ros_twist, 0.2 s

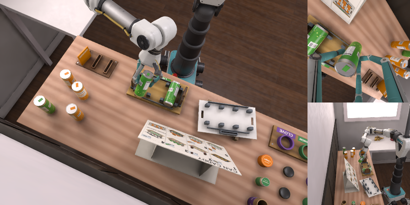R 475 -261 153, 23 -22 -95, -6 -98 21, 31, tips 0 -54 200, 5 3 196, -5 3 196. Base. Camera 871 -183 991, -35 1 -94, -18 98 7

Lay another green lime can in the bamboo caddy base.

twist: {linear: {x: -0.018, y: 0.009, z: -0.056}, angular: {x: -0.05, y: 0.02, z: 0.12}}
gripper: {position: 0.016}
thumb: {thumb_x: 0.000, thumb_y: 0.000, thumb_z: 0.000}
index: {index_x: 0.000, index_y: 0.000, index_z: 0.000}
middle: {middle_x: 0.000, middle_y: 0.000, middle_z: 0.000}
cmd_vel: {linear: {x: 0.000, y: 0.000}, angular: {z: 0.00}}
